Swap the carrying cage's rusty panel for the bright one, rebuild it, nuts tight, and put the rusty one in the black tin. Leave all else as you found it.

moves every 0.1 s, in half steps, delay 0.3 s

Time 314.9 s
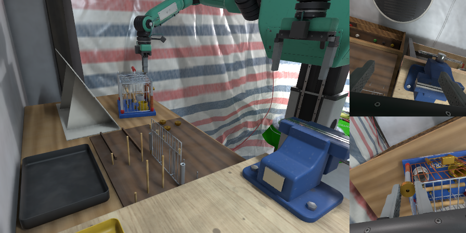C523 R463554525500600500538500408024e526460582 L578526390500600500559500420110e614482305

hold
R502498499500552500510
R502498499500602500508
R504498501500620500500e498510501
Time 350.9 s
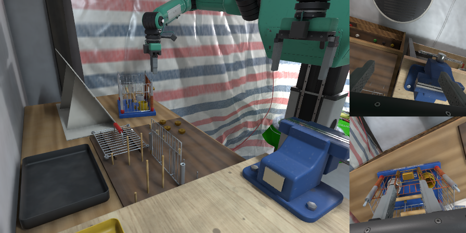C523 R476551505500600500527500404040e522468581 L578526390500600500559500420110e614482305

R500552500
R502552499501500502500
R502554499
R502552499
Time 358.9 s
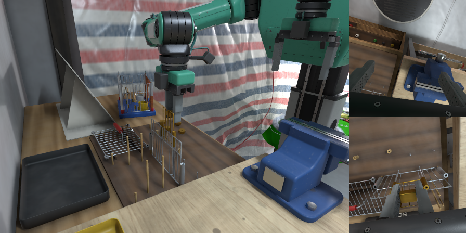C523 R500555381500600500551500414025e484504472 L578526390500600500559500420110e614482305

R503550501
R501548502
R501546502
R503540501
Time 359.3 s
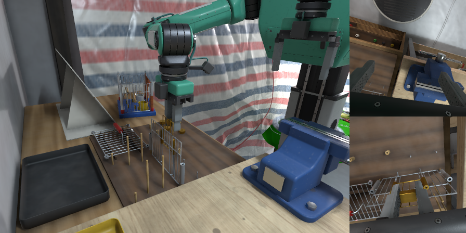C523 R500563381500600500551500414025e485508473 L578526390500600500559500420110e614482305

R501530502
R501522502
R501516502
R503508501
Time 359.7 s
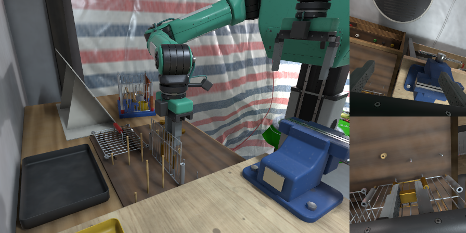C523 R500573380500600500551500414025e487512473 L578526390500600500559500420110e614482305

hold
hold
R501498502500500500500
hold
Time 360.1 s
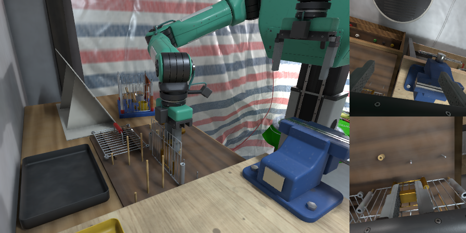C523 R500577380500600500551500414025e488514472 L578526390500600500559500420110e614482305

hold
hold
R501498502500500500513
hold
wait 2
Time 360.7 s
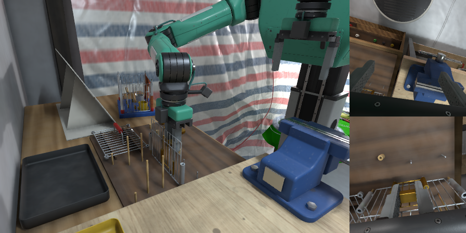C523 R500577380500600500551500414026e488514473 L578526390500600500559500420110e614482305

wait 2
R503472501
R503442501
R501420502
R499410504
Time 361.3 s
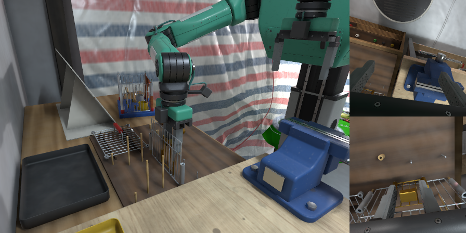C523 R500576381500600500551500414038e488514473 L578526390500600500559500420110e614482305

R498422511
R494444525500502500500
R480460552500504500500
R470474576500506500486
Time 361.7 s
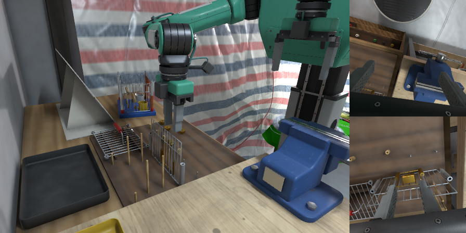C523 R499559381500600500551500414038e485506473 L578526390500600500559500420110e614482305

R464484591500508500500
R461488599502508499500
R461490601502506499500
R461492599500506500500
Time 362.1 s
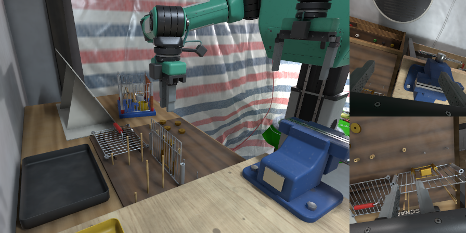C523 R494551393499600500547500412024e481502483 L578526390500600501559501420110e614482305

R462494596500508500500
R461492599502508499500
R462490596502508499500
R462492596500508500500
